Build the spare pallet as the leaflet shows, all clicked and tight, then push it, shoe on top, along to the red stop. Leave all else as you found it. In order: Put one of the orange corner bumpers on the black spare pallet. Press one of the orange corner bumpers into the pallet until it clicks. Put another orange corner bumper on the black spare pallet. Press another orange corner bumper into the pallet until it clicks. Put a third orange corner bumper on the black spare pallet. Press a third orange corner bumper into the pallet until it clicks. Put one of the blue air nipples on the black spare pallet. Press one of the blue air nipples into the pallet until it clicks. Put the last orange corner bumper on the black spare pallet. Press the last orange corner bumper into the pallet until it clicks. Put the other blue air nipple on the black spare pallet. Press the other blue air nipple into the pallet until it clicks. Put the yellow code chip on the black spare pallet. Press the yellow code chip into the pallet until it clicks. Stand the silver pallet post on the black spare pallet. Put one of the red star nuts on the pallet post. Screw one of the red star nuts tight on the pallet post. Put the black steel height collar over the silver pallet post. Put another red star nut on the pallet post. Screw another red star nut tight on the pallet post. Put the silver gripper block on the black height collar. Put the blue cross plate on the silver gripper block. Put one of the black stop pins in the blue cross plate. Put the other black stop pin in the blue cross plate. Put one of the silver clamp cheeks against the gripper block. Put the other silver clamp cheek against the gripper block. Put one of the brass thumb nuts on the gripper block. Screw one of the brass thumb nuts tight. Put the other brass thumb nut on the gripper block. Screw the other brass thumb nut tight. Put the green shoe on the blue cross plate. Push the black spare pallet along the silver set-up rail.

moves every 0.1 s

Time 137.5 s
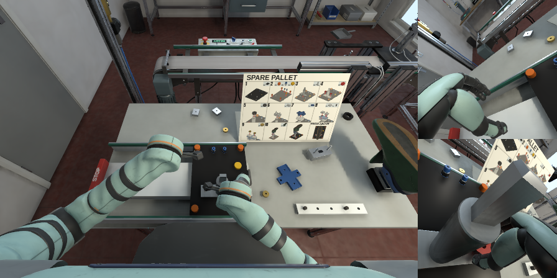C556 R521657307493600500561504579027t511519605i520558605m505558605e562625236 L468632327500600500534500406052t512493604i517428605m503428605e415615270 E500554

R500499500502476500500t500498500i500502500m500502500e542495517
R500498500503457500500t500495500i500505500m500505500
R501498499503449500500t501496500m500505500e581470543
R501499499503446501500t501498500
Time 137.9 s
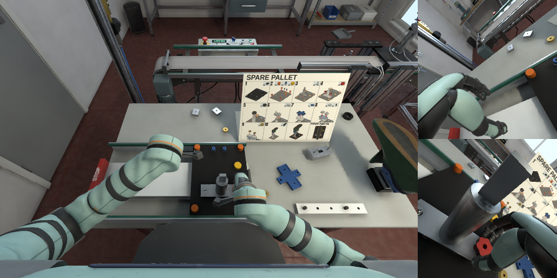C556 R521657308494600501510500600035t511515605i520563605m505563605e587619248 L468632327500600500534500406052t512493604i517428605m503428605e415615271 E500554

R501499500502446501500
R501498499503446501500t501505500i500496500m501497500e549445551
R500498499503446501500t501507500i500494500m501495500
R500498499502450501500m500495500
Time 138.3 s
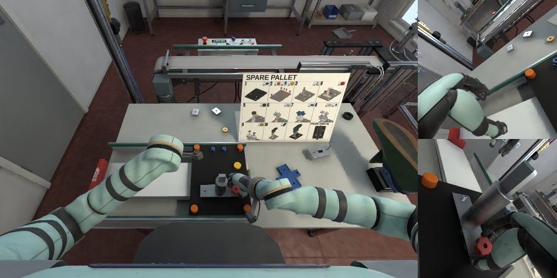C556 R520657307494600501433496574031t513518605i520561606m506562605e608596270 L467632327500600500534500406052t512493604i517428605m503428605e414615270 E500554

R501497500501471501500t500506500i500494500m500495500
Rt499500500i500494500m500495500
R500498500499501501500t499502500i500498500m500499500
R500498499499506501500t500508498i499496499m500498499
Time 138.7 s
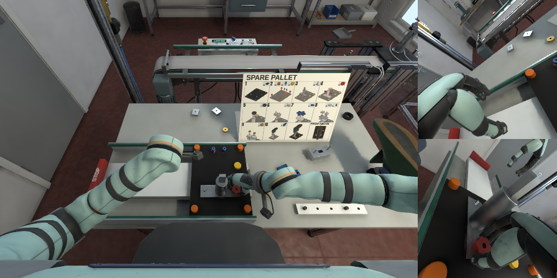C556 R521657307493600500417494556027t513518605i521557606m506558606e610588277 L467632327500600500534500406052t512493604i517428605m503428605e415615270 E500554

R499499499498524500500t501515496i499494498m500496498
R499499499497543500500t501518495i499492497m499493497e485545458
R500498500497552500500
R500498500497554499500t503517496i498491498m499492498
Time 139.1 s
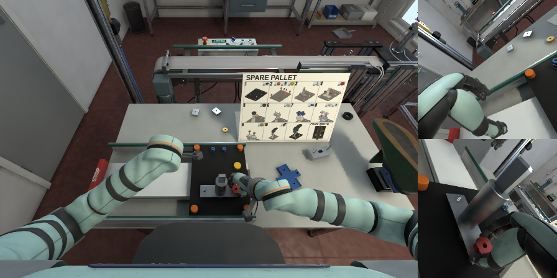C556 R521657307493600499459498591024t512520605i521557605m505558605e603605262 L467632327500600500534500406052t512493604i517428605m503428605e414615270 E500554

R500498500497554499500
R500498500498553499500e431543453
R500498500498553499500
R501498499497550499500t501513497i499494499m500495499e419521464
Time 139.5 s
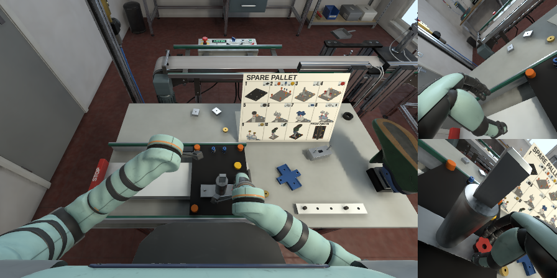C556 R521657308492600500528503596024t513520605i520556606m505557605e575623241 L467632327500600500534500406052t512493604i517428605m503428605e415615271 E500554

R501498498498531498500t500505499i500499499m500499499
Rt499500500i500501500m500501500
R501498499500500499500t500499500i500501500m500501500
R501498499501494500500t500498500i500502500m500502500
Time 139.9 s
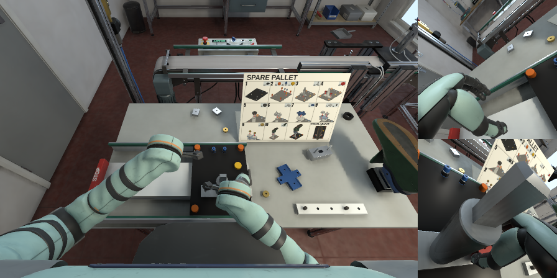C556 R521657307494600500561504579027t513518605i520558606m505558605e562625236 L468632327500600500534500406052t512493604i517428605m503428605e415615270 E500554

R500498499502476501500t500498500i500503500m500502500e542494516
R500499499503456500500t500495500i500506500m500506500
R501499499503447500500e581469544
R501499500503446501500t500498500m500503500
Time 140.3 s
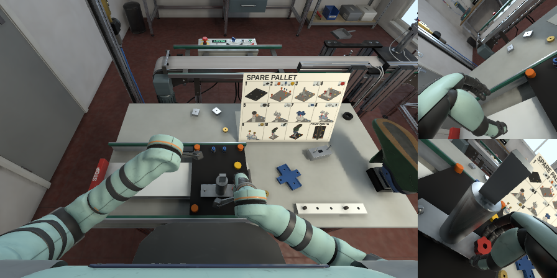C556 R521657307494600500508500600036t513514605i520563606m505563605e588618249 L467632327500600500534500406052t512493604i517428605m503428605e415615271 E500554

R501498500503446501500
R501498499502450501500e546447548
R501497500501469501500
R501497500500489501500
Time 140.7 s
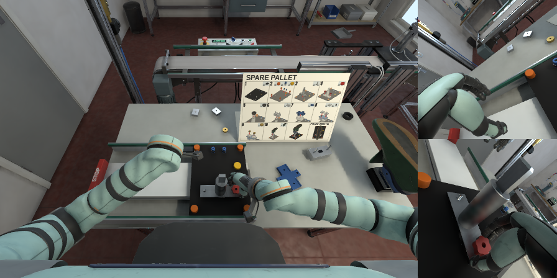C556 R521657307494600500445496583037t513514605i520564606m505564605e606600266 L467632327500600500534500406052t512493604i517428605m503428605e414615270 E500554

hold
hold
R498499499501478500500t499505500i500496500m501497500
R499499499502459500500t499508500i500494500m501495500
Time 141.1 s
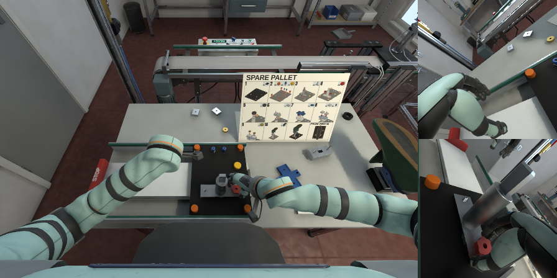C556 R521657307494600500432496573036t513515605i520564606m505564605e608595271 L467632327500600500534500406052t512493604i517428605m503428605e415615271 E500554

R501499501502473501500i500494500m500495500
Rt500507500i500493500m500495500
R500498499499501500500t500502499i500493500m500494500
R499498498499506500500i500498499m500495500
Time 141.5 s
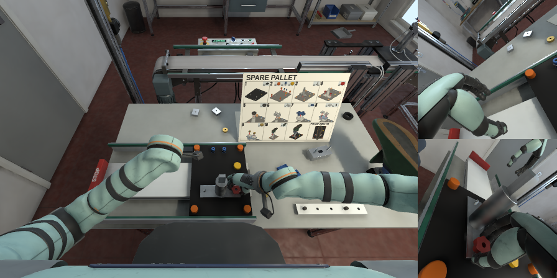C556 R521657307493600500417494556026t513519606i521558606m505558606e610588277 L467632327500600500534500406052t512493604i517428605m503428605e415615270 E500554

R498499498498523500500t500508498i499495498m500498499e495525477
R499499499497543500500t501515497i499493498m500496498
R500499499497552500500t503521495i499492498m500494497
R500498499498554499500i499492498m499493497e459553452
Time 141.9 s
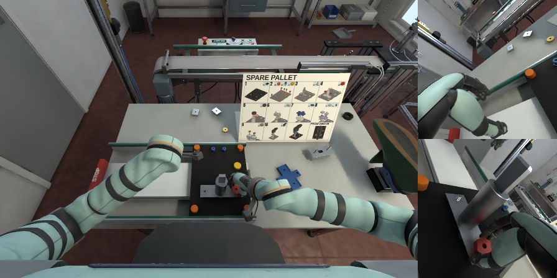C556 R521657307492600499458498591024t511520605i521556606m506558605e603605262 L467632327500600500534500406052t512493604i517428605m503428605e414615270 E500554

R500498500498554499500t504520495m499492497
R500499500497554499500t504519495i498491498
R500498500497554499500
R500498499497550498500t503515496i499494498m500494498e420521465
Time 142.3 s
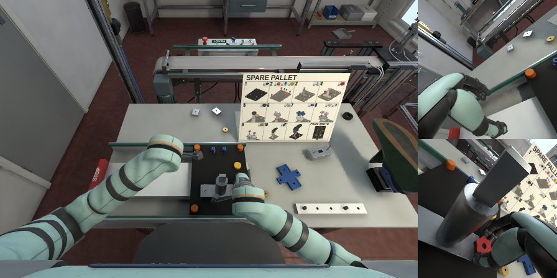C556 R521657308492600499538504592024t512520605i520556606m505557605e575623241 L467632327500600500534500406052t512493604i517428605m503428605e415615271 E500554

R501499499498530498500t501505499i500498499m500498499
Rt499499500i500501500m500501500
R501498499t500498500i500501500m500501500
R501498499501495500500t500498500i500502500m500502500
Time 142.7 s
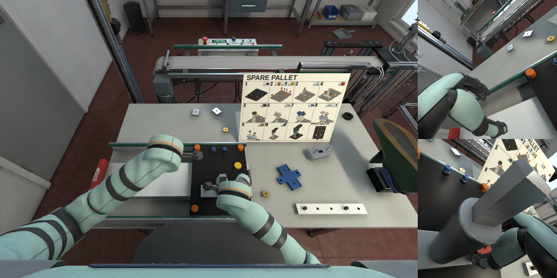C556 R521657307493600499561504579027t512518605i521558605m505559605e563625237 L468632327500600500534500406052t512493604i517428605m503428605e415615270 E500554

R500498499502476500500t500498500i500503500m500503500
R500498499503457500500t500495499i500506500m500506500e570483532
R501499499503448500500
R501499500503446501500t501498499i499504500m500502500
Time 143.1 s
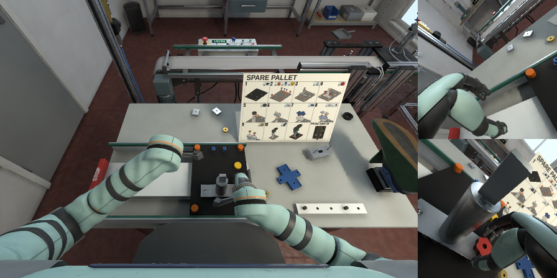C556 R521657308494600500509500600036t512514605i521563605m505564605e588618249 L468632327500600500534500406052t512493604i517428605m503428605e415615271 E500554

R501499500503447501500e561449551
R501498499503447501500t501504500i499496500m500498500
R500498498502446501500t500506500i500495500m500495500
R500498499502450501500i500495500
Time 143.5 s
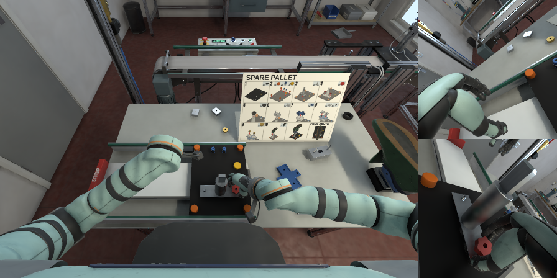C556 R521657307494600501433496574033t513516604i520561605m505562605e608596270 L467632327500600500534500406052t512493604i517428605m503428605e414615270 E500554

R501497501501470501500t500504500i500494500m500495500
R501497501499492501500t500501500i500494500m500495500
R500498499499501501500t500499500i500497500m500495500
R499498498499506500500t500501500m500500499
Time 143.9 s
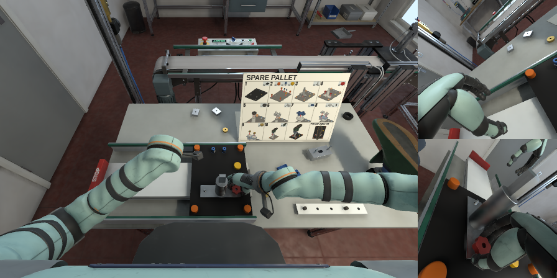C556 R521657307493600500417494556027t513518605i520557606m505558606e610588278 L467632327500600500534500406052t512493604i517428605m503428605e415615270 E500554

R499499498498524500500t500507499i499496499m500498499
R500499499497543500500t501513497i499493498m500495498e487545458
R500498499497551500500t501516497i499492498m500493498
R500498499498553500500t502514497
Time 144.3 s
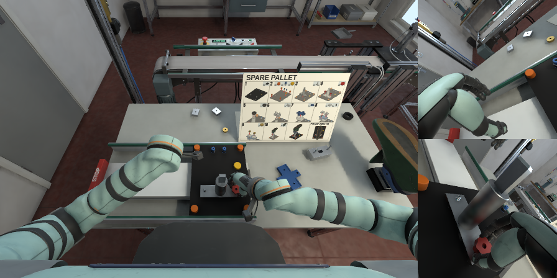C556 R521657307493600499458498591024t512520604i520556606m505558605e604604263 L467632327500600500534500406052t512493604i517428605m503428605e415615270 E500554

R500499500497554499500t502514497i499491498m499492498e445551451
R500499500497555499500
R500498499497554499500e420535455
R500498498497550498500t502512497i499494498m500495498
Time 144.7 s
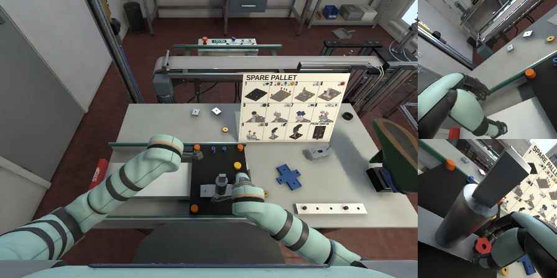C556 R521657308492600499538504592023t512519605i521555606m505556605e576623243 L467632327500600500534500406052t512493604i517428605m503428605e415615271 E500554

R500499498498530498500t501504499i499498499m500498499
Rt500499500i500501500m500501500
Rt500498500i500501500m500501500
R501498498501495500500t500498500i500502500m500501500
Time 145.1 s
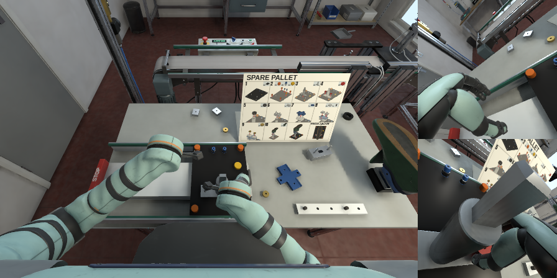C556 R521657307493600499561505579027t512518605i521557606m505558605e563625237 L468632327500600500534500406052t512493604i517428605m503428605e415615270 E500554

R500498499502476500500t501497500i500502500m500502500e543493517
R500499500503456500500t501495500i499507500m500506500
R501499500504447500500t501497500m501506500e581468545
R501499499503446501500m501503500
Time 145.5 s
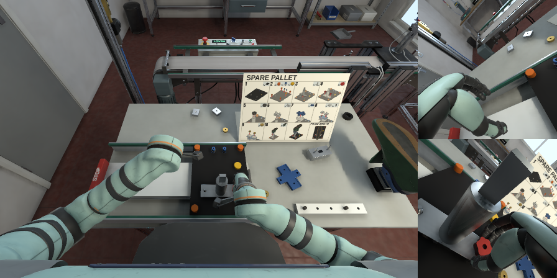C556 R521657308494600501508500600036t513514605i520563606m505563605e588618250 L467632327500600500534500406052t512493604i517428605m503428605e415615271 E500554

R501499499502446501500e560448551
R501497499502449501500
R501497500501469501500
hold
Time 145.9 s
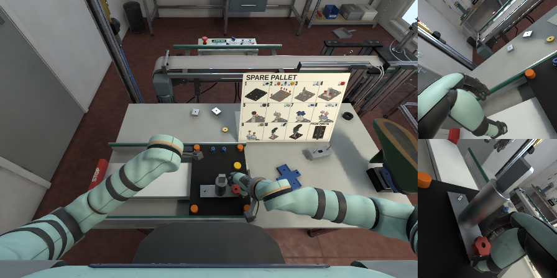C556 R521657307494600500444497583037t513514605i520565606m506564605e606599267 L467632327500600500534500406052t512493604i517428605m503428605e414615270 E500554

R500498499500498501500
hold
hold
R498499499501478500500t500504500i500496500m500497500
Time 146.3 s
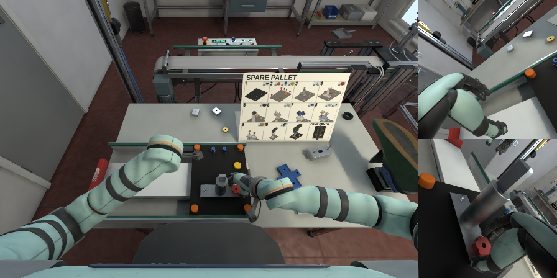C556 R521657307493600500443496582037t513514605i520565606m506564605e607598268 L467632327500600500534500406052t512493604i517428605m503428605e415615270 E500554

R498499499502460500500t500506500i500494500m500495500
R501498501502473500500i500494500
R501498501t500505500i500494500m500495500
R500498499499501500500t500499500i500494500m500495500
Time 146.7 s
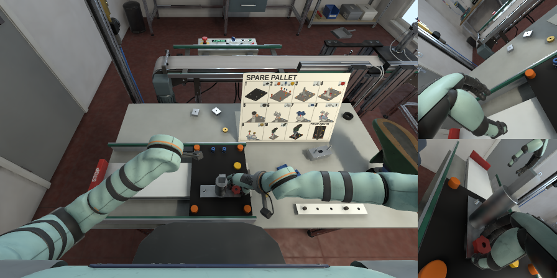C556 R521657307494600500417495555027t513519605i520559606m506559605e610587278 L467632327500600500534500406052t512493604i517428605m503428605e415615270 E500554

R499498498499506500500i500499500m500495500e499504497
R498499498498524500500t500504499i499497499m500499499
R499499499497543500500t500511498i499494498m500497498
R501499499497551500500t501516496i499492497m499495497e475553452
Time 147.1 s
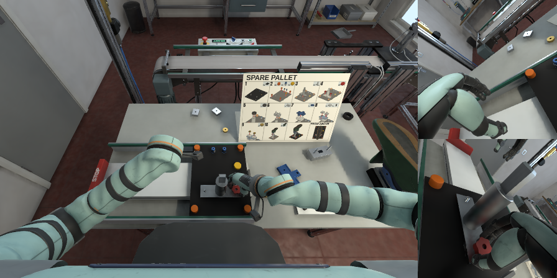C556 R521657307493600498441497581026t512518604i520557605m506558605e607598268 L467632327500600500534500406052t512493604i517428605m503428605e415615270 E500554

R501499499498553500500t502517496i499492498m499493498
R500498500498554499500
R500498500497554499500e432545452
R500499499497554499500
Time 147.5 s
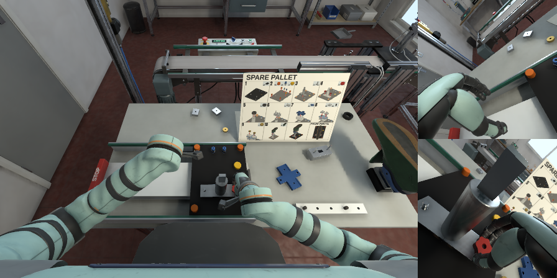C556 R521657308492600499518503598024t512520604i520556605m505557605e585619248 L467632327500600500534500406052t512493604i517428605m503428605e415615271 E500554

R500499499497551498500t502512498i499494499m500495499e420522463
R501498498498531498500t501504499i500498499m500498499
Rt500499500i500501500m500501500
R501499499501500499500t500498500i500501500m500501500
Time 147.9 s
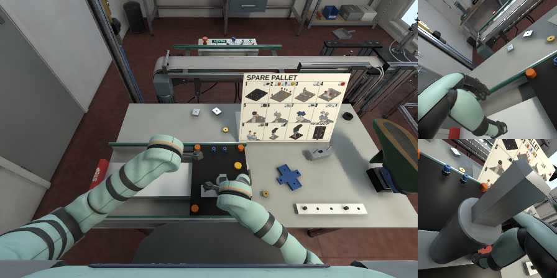C556 R522657307493600499561505579026t512519605i521557605m505558605e564625238 L468632327500600500534500406052t512493604i517428605m503428605e415615270 E500554

R501499499501495500500t500498500i500502500m500502500
R500498499502476500500t500498500i500502500m500502500
R499498499503457500500t500496500i500506500m500505500e569482532
R500499499503448500500t500497500i499505500
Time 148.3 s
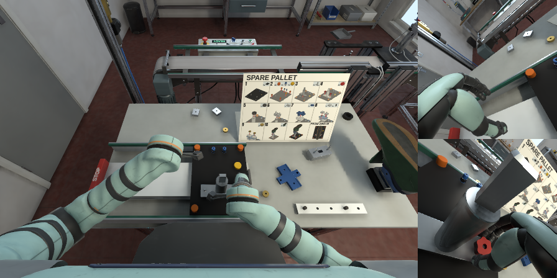C556 R521657308494600500529501596031t512516605i521560605m505561605e580622246 L468632327500600500534500406052t512493604i517428605m503428605e415615271 E500554

R502499500503447501500m500503500
R502498500503447501500t501500500e560448551
R500498499503446501500t501505500i500496500m501497500
R500499499502446501500t501506500i500495500m501495500
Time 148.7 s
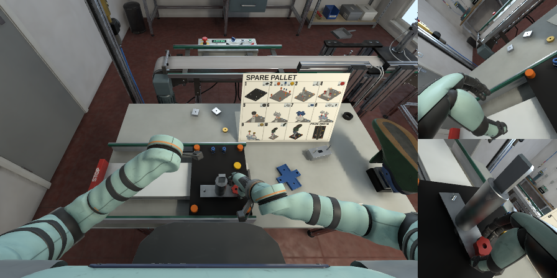C556 R520657307494600501450496587035t513515605i520563605m505563605e605601266 L467632327500600500534500406052t512493604i517428605m503428605e414615270 E500554

R500498499502450501500t500506500i500495500m500495500
R501496500501470501500t500505500i500494500m500495500
R501497501500492501500t499500500i500494500m500495500
R500498500499501501500t499503499i500498499m500499499
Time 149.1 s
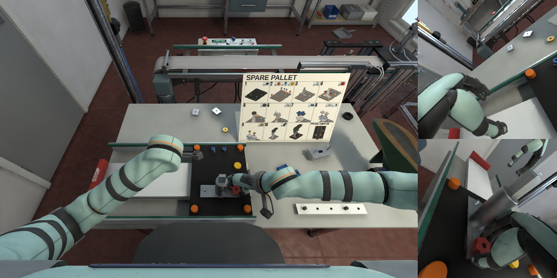C556 R521657307493600500417494555026t513519605i520558606m506558605e610587278 L467632327500600500534500406052t512493604i517428605m503428605e415615270 E500554

R500498499499506500500t500509498i499497499m500498499
R499499498498524500500t501516496i499495498m499496498
R499499499497543500500t501514496i499494498m500494498e487544460
R500498500497551500500t503515496i499493498
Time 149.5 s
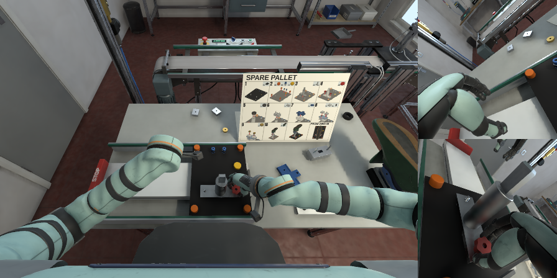C556 R521657307493600499434496575025t512520604i520558605m505558605e607597269 L467632327500600500534500406052t512493604i517428605m503428605e414615270 E500554

R499498500497553499500m500494498
R499498500497554499500
R499498500498554499500e434546452
R500498499498554499500
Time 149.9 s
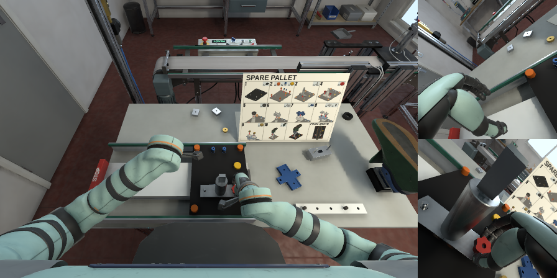C556 R521657308492600499519502598024t512520604i520557605m505557604e585619249 L467632327500600500534500406052t512493604i517428605m503428605e415615271 E500554

R500498499497550499500t502512497i499495499m500496499
R500498499498530498500t501504500i500498500m500499500
Rt500499500i500501500m500501500
R500498499501500500500i500501500m500501500
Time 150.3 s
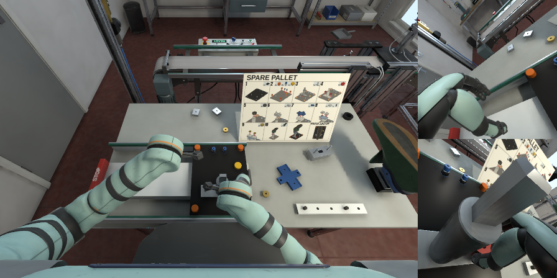C556 R522657307494600500561504579026t512519605i520558605m505558605e564625238 L468632327500600500534500406052t512493604i517428605m503428605e415615271 E500554

R500498499501495500500t500498500i500502500m500502500e511499506
R500498500502476500500t500498500i500502500m500502500
R500499500503456500500t500496500i500504500m500504500
R500499499503447500500e579466546
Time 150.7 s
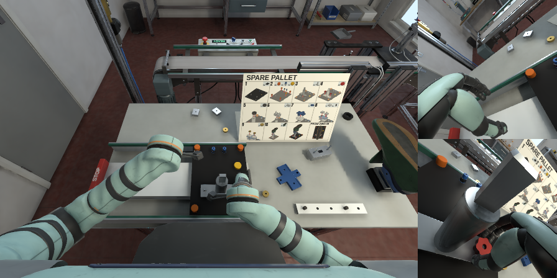C556 R521657308494600501529501596031t512517605i520561605m505561605e580622246 L468632327500600500534500406052t512493604i517428605m503428605e415615271 E500554

R501499499503446501500m500503500
R502499500502446501500i500502500
R501498500502449501500e543447548
R501497499502469501500
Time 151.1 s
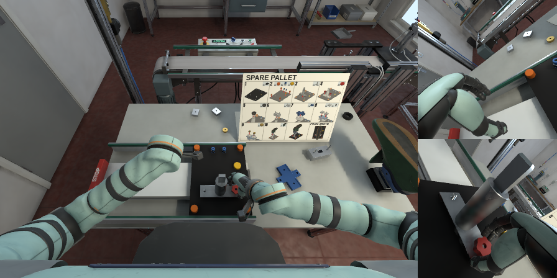C556 R521658307494600500451497587036t512514605i520564605m505563605e605601267 L467632327500600500534500406052t512493604i517428605m503428605e414615270 E500554

R501497499500490501500
hold
Rm500501500
R499499500500496500500t500504500i500497500m500498500
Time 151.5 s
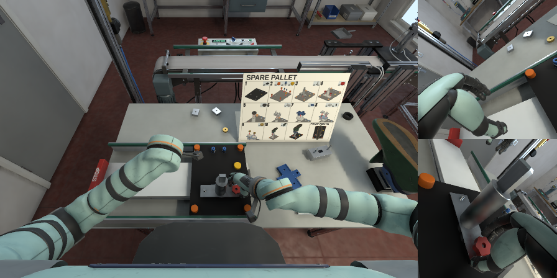C556 R521657307493600500443496582037t512514605i520564605m505564605e607598269 L467632327500600500534500406052t512493604i517428605m503428605e415615270 E500554

R499499500501477500500t500506500i500495500m500496500
R499499499502462500500
R500498500502474501500t500505500i500495500m500496500
R501498501t500499500i500495500m500496500
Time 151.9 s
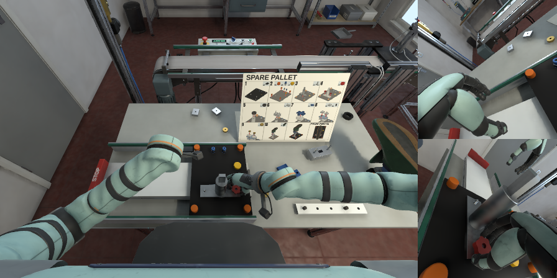C556 R521657307493600500417494556028t513518605i520559605m505560605e610587279 L467632327500600500534500406052t512493604i517428605m503428605e415615270 E500554

R500499499499501500500t500499500i500495500m500496500
R499499498499506500500i499500500m500496501
R499499498498523500500t500502499i499498499m500501500e496524478
R500499498497543500500t501508499i499496499m500498499
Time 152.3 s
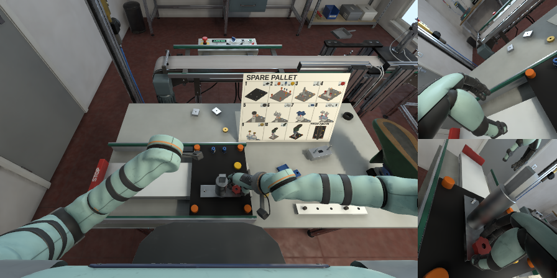C556 R521657307493600499427496568027t512517605i520558605m505557606e609591275 L467632327500600500534500406052t512493604i517428605m503428605e415615270 E500554

R500499499497552499500t501514497i499493498m500495497e475554452
R500499499498554499500t502516496i499492498m500492497
R500498499498554499500e447552451
R500498500497554499500i499492498m499492497
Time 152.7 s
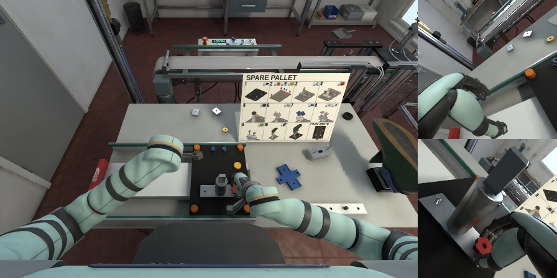C556 R521657307492600499488500599024t512520604i520556605m506558605e593614254 L467632327500600500534500406052t512493604i517428605m503428605e414615271 E500554

R500498500497554499500
R500498498498550498500t502511498i499495499m500494499e421524462
R500498498499531498500t501504500i500499500m500499500
Rt500499500i500501500m501501500
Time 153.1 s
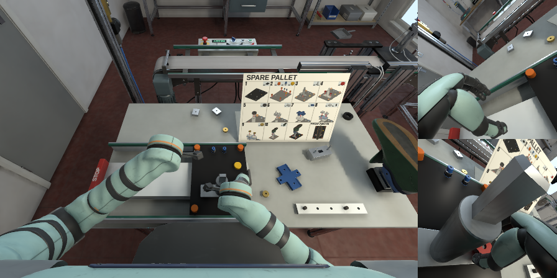C556 R521657308493600500560504580025t512519604i521556605m505558605e565625239 L468632327500600500534500406052t512493604i517428605m503428605e415615270 E500554

R501499498500500500500i500501500m500501500
R501499498500495500500t501498500i500502500m500502500
R500498499502476500500t500498500i500503500m500502500
R499498500504457500500t500496500i500504500m500504500e571480535
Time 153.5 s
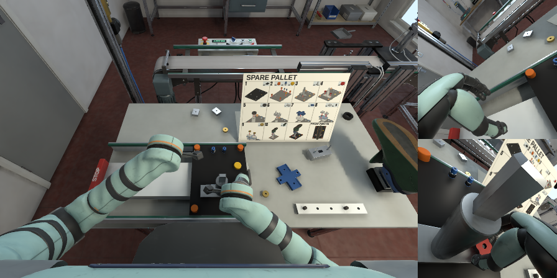C556 R521657307493600500547503588029t512517605i521559605m505560605e572624242 L468632327500600500534500406052t512493604i517428605m503428605e415615271 E500554

R501499500504449500500t500497500
R502499499503447501500i500504500
R501498499502446501500i499503500e559447550
R500498499502446500500t501504500i499497500m500497500
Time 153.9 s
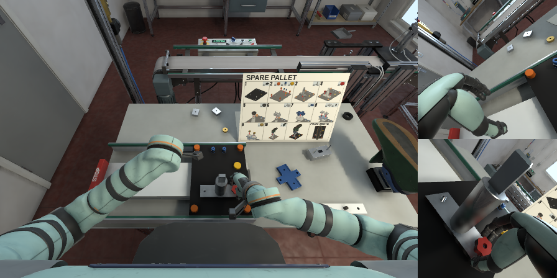C556 R520658307494600501469498595036t512514605i521563605m506563605e601606262 L467632327500600500534500406052t512493604i517428605m503428605e414615270 E500554

R500498499502446501500t500506500i499495500m500495500
R500498500502450501500i500495500m500495500e517443551
R501497501501471501500t500505500i500495500m500495500
Rt500499500i500495500m500497500
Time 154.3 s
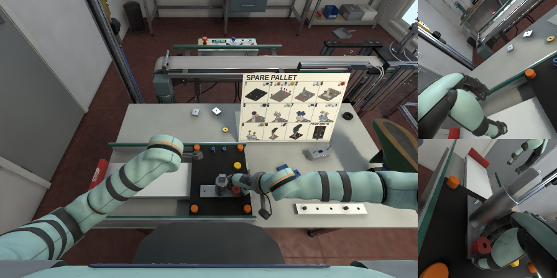C556 R521658307494600501418495558027t513518605i520558605m506559605e609586280 L467632327500600500534500406052t512493604i517428605m503428605e415615270 E500554

R500498499499500501500t500502499i500499499m500499499
R500498499500506501500t500509498i499497499m500497498
R499499498498524500500t500515496i499495498m500494497
R499498499497543500500t501516496i499493498m499493497
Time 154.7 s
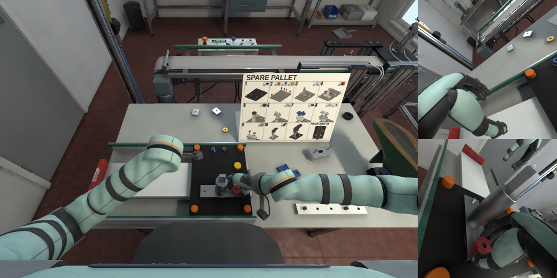C556 R521658307493600499427496569025t512520604i520557605m506558605e609591275 L467632327500600500534500406052t512493604i517428605m503428605e415615270 E500554

R500498499497551500500m499493498e476553454
R500498500497554500500
R499498500498554499500
R499498500498554499500i499493499e434546452
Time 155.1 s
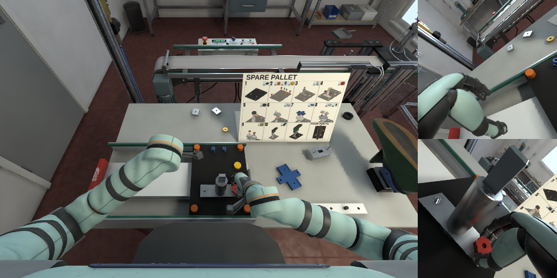C556 R521657307492600499488500599024t512520604i520557605m505557604e593614254 L467632327500600500534500406052t512493604i517428605m503428605e415615270 E500554

R500498500497554499500
R500498499497550499500t502511498i499495499m500496499
R500498499498530498500t501504499i500499499m500499499e450511480
Rt500499500i500501500m500501500
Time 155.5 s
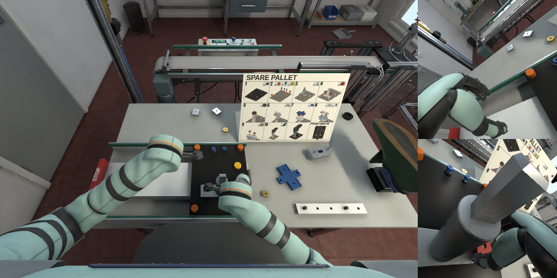C556 R522657308493600499560505580024t512520604i520557605m505557605e566625239 L468632327500600500534500406052t512493604i517428605m503428605e415615271 E500554

Ri500501500m500501500
R501498499501495500500t500498500i500502500m500502500
R500498499502475500500t500498500i500503500m500502500
R499498500503456500500t500496500i500504500m500504500e571479535
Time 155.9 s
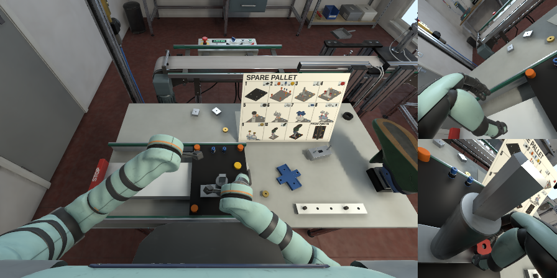C556 R521657307493600500554504584028t512518604i520559605m505559605e572624242 L467632327500600500534500406052t512493604i517428605m503428605e415615270 E500554

R500499499503448501500t500497500
R502499499503446501500i500502500e571453550
R501499499503445501500t501499500i500502500m500502500
R501498500502449501500
